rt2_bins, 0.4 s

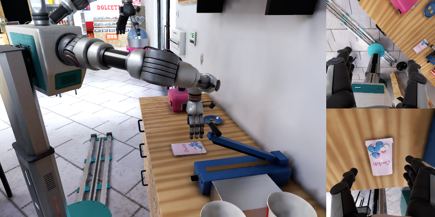R 401 -575 1021, 0 0 -100, -66 -75 0, 113, tips 0 -66 145, 23 65 146, 0 65 146, -23 65 146. L 479 -76 1425, 0 0 -100, 0 -100 0, 126, tips 0 76 145, 23 -74 147, 0 -74 147, -23 -74 147. Base. Camera -381 -1055 1536, 69 59 -41, 65 -76 0

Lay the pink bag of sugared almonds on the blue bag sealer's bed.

0 130 125 123 129 129 133 24 128 128 128 128 128 128 128 128 128 128 128 128 128 128 128 128 128 128 0 128 128 128 128 128 128 128 128 128 128 128 128 128 128 128
